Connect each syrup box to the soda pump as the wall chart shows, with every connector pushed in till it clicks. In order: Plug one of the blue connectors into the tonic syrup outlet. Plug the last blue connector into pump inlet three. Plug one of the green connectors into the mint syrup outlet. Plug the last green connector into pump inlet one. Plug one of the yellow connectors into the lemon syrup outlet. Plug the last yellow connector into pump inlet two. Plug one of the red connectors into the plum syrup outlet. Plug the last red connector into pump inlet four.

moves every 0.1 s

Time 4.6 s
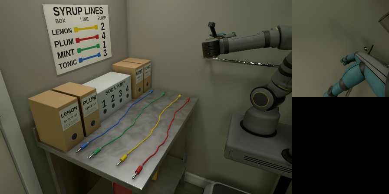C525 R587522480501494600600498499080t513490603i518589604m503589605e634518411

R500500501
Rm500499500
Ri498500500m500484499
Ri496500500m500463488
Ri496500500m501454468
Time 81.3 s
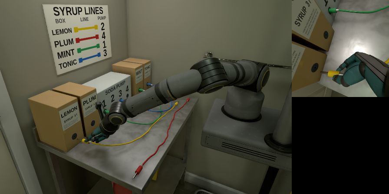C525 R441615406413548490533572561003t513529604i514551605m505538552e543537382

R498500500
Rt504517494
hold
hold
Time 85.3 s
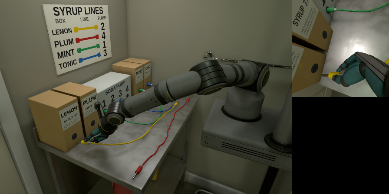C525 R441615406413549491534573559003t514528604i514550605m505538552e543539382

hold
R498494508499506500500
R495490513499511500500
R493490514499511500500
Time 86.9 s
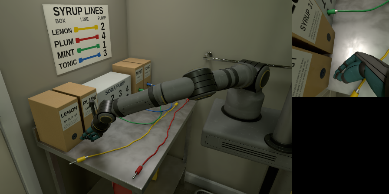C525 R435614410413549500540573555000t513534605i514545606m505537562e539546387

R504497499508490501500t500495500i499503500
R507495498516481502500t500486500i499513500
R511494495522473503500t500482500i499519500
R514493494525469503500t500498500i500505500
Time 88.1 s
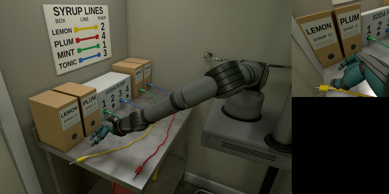C525 R447612401427558463461511592018t512518605i513561606m505537562e551537373

R507505492517479502500
hold
hold
hold
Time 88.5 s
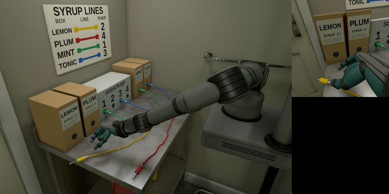C525 R449613399432561459449500586018t512518605i513561606m505537562e553540371

hold
hold
R489507495
R479515488500499500500
R474524485
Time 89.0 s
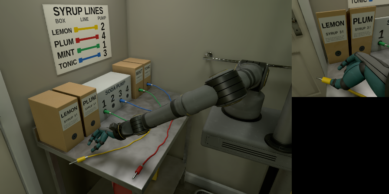C525 R445615397432561459448500586018t512518605i513561606m505537562e552542371

R475528486
R482528490
R488524493t500504500i499496500
R494516496t500506500i499494500
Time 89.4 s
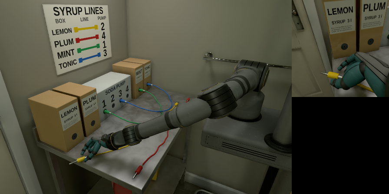C525 R439624394433562459448500585015t512520605i512559606m505537562e549553374

R498508499t500506500i500494500
Rt500505500i501493500
Rt500504500i501493500
R500500501t500505500i501493500
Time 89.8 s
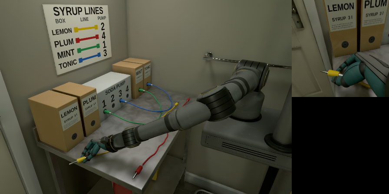C525 R439625393433561459448500585006t513525605i513551606m505537562e549556374

Rt500501499i500497499
Rt500508498i501491497m500500499
Rt501515495i502485494m500500497
Rt502520493i504481492
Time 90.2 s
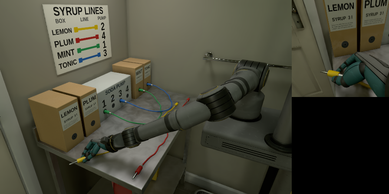C525 R439625393433561459448500585004t513526604i513549605m506537560e549556374

Rm500500497
Rt501517494i503484493m500500497
Rt501511497i502489497
Rt500509497i501491497m500500497
hold
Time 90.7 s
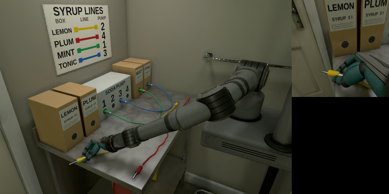C525 R439625394433561459448500585004t513526604i513550606m506537557e549556374

Rm500500498
Rm500500498
R500499501
R500494501
R501488501499501500500m500501498
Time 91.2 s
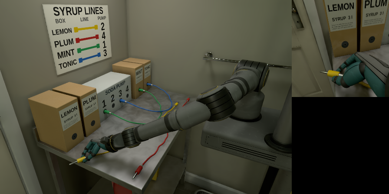C525 R439625394433562459448500585005t513526604i513549606m506537554e549555374

R502480504495506499500
R503475506489512498500
R505477509483519497500
R507482509479523497500
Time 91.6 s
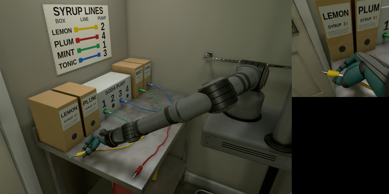C525 R439618395429559460457509590005t512526604i513549606m506538553e549548374

R509488509477526496500
R510492508476527496500
R509494509476527496500
R508496509476527496500
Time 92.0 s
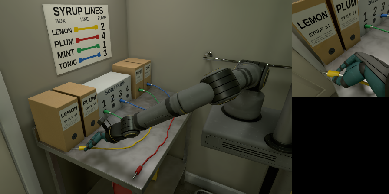C525 R442615398421552468484533593005t512526604i513549606m506538552e549542374

R507497510476527496500t502510498
R506498510476527496500e494488509
R504499511476527495500e491490512
R500500512476526495500
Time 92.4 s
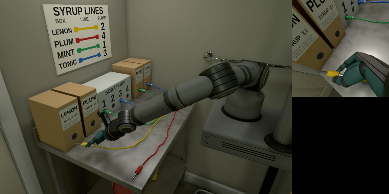C525 R444614401415548479512557582005t512526605i513549606m506538552e548538376

R495502515478525496500
R490502516481522497500
R491502512487515498500
hold
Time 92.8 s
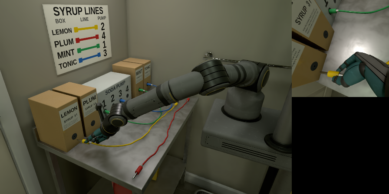C525 R441615406413548490532571562005t512526605i513549606m506538552e543539381

R498500503496503499500
hold
hold
R500500501500500500500
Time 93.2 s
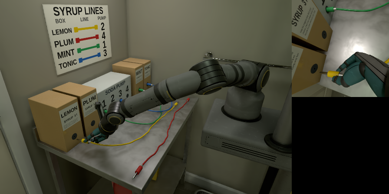C525 R441615406413548491534573559005t512526605i513549606m506538552e542539383

hold
hold
hold
R497496505500504500500
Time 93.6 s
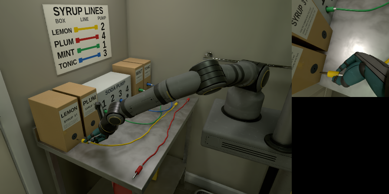C525 R441615406413548491534573559005t512526605i513549606m506538552e542539383

R494495508500507501500
R492495509
R492498507
R491499506
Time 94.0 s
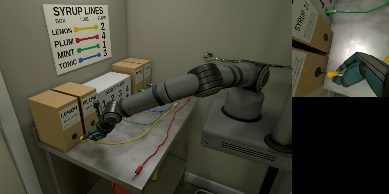C525 R438614409412548496537573557005t512526605i513549606m506538552e542541383

R491500505
R491501503
R492502501
hold
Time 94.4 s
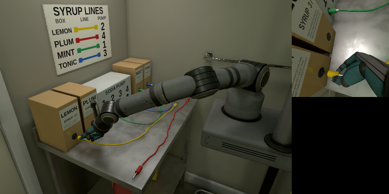C525 R436615410412548496537573557005t512526605i513550606m506538552e540544386

R497501501
hold
hold
hold
R498499502
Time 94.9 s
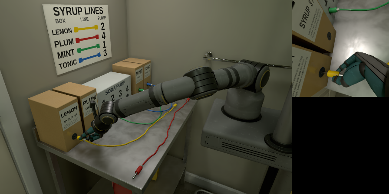C525 R435615410412548496537573557005t512526605i513550606m506538552e539545386

R495499503t502507498i501493498
R495499503t500502499i500498499
R495499503t500499500i500501500
R498500502t500498500i500501500
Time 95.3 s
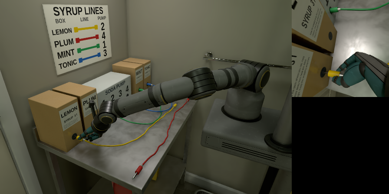C525 R434615410412548496537573557006t512525604i513551606m506538552e538546387

R502500500t501498500i500501500
R510501495502498502500t501497500i500502500
R516501491503495505500t500504500i500498499m500498510
R515501492t500506500
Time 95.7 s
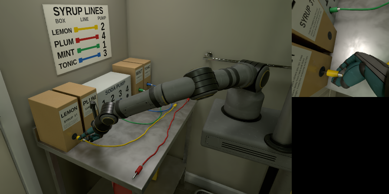C525 R436615409411546495535573558008t513524605i513552606m506537555e540544385

Ri500498500
R505500499501499501500t500505500
Rt500505500i500501500
Rt500505500
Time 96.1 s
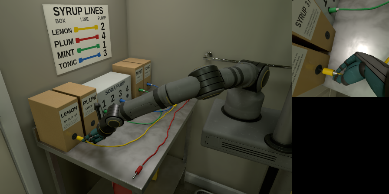C525 R438615408410544494531573561000t513531605i513551606m506536562e542542382

R500500501t500502500i500499500
R499500502t501506498i501492498m500500499
R497499503t501512495i502486496m500500497
R493499505t501509497i502490497
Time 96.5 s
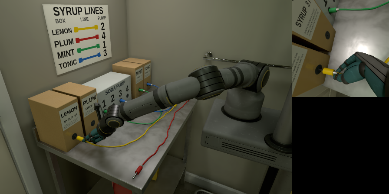C525 R438615408410544494532573561000t513533604i513549605m506536561e542543382

R489498507t501509497i502490497m500500497
R485498509t501511496i502489496m500500497
R482499510t502513495i502487495
R481499511t503514494i503485494m500500497
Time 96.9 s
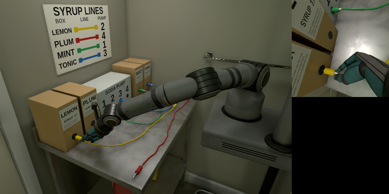C525 R435615409411544494532573561000t510533604i513548605m506536558e540545385

R481499512t504515494i503484494
R484499510m500500497
R489499508
Rm500501498
